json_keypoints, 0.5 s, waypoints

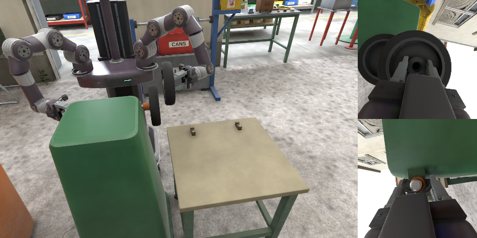R 423 -180 209, 55 83 1, 0 1 -100, 66. L 424 302 317, 56 -83 -1, 2 0 100, 48. Base. Camera 1322 208 769, -80 10 -59, 15 99 -3
{"right": {"points": [356.4, -280.2, 208.0, 422.7, -180.5, 251.6, 422.8, -179.9, 165.9]}, "left": {"points": [356.5, 401.9, 317.4, 424.3, 302.6, 350.4, 423.1, 302.3, 282.8]}, "base": [0.0, 0.0, 0.000]}

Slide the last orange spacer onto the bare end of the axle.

{"right": {"points": [313.3, -315.6, 241.0, 379.7, -215.9, 284.4, 379.7, -215.4, 198.8]}, "left": {"points": [368.3, 368.3, 429.3, 435.4, 269.0, 458.9, 435.0, 268.2, 401.5]}, "base": [0.0, -0.1, 0.000]}
